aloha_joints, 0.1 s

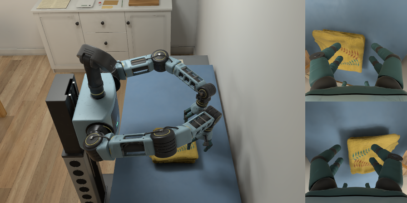R joints 106 13 -117 67 -57 85 46, 509 -70 143, -23 0 -97, -97 -1 23, 68, tips 18 -42 131, 19 42 131, -19 42 131, -19 -42 131. L joints 99 19 -105 70 -68 91 48, 509 91 144, -23 0 -97, 97 1 -23, 68, tips 19 42 131, 19 -42 131, -19 -42 131, -19 42 131. Torso joints 655. Base. Camera 323 -964 1290, -2 73 -69, 100 0 -3
[1.731, 0.330, -1.838, 1.214, -1.180, 1.580, 0.844, 0.61, 0.019, 0.042, 0.131, 0.019, -0.042, 0.131, -0.019, -0.042, 0.131, -0.019, 0.042, 0.131, 1.844, 0.223, -2.038, 1.169, -0.988, 1.479, 0.796, 0.61, 0.018, -0.042, 0.131, 0.019, 0.042, 0.131, -0.019, 0.042, 0.131, -0.019, -0.042, 0.131, 0.655, 0.000, 0.000, 0.000]

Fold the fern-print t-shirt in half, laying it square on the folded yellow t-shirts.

[1.858, 0.474, -1.843, 1.471, -1.206, 1.535, 0.947, 0.70, 0.019, 0.048, 0.131, 0.019, -0.048, 0.131, -0.019, -0.048, 0.131, -0.019, 0.048, 0.131, 1.992, 0.369, -2.037, 1.443, -1.036, 1.413, 0.906, 0.70, 0.018, -0.048, 0.131, 0.019, 0.048, 0.131, -0.019, 0.048, 0.131, -0.019, -0.048, 0.132, 0.655, 0.000, 0.000, 0.000]
